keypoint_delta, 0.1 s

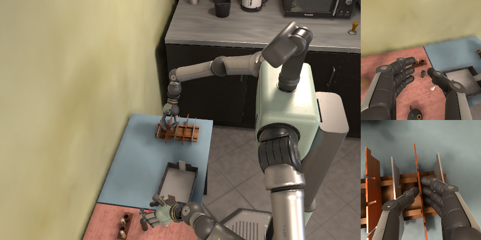R -137 1341 1236, -21 86 -47, -97 -11 23, 5, tips 0 -13 145, 23 10 147, 0 11 147, -23 10 147. L -173 1096 583, -72 58 40, 49 1 87, 26, tips 0 23 145, 23 -21 146, 0 -21 146, -23 -21 146. Base. Camera 2208, -4 72 69, 100 5 0

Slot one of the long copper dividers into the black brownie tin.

R499504500496500501506501498t500505500i500495500m500495500r500494500 L500500500503500504498500496t500500500i500501500m500500500r500500500 B500500500
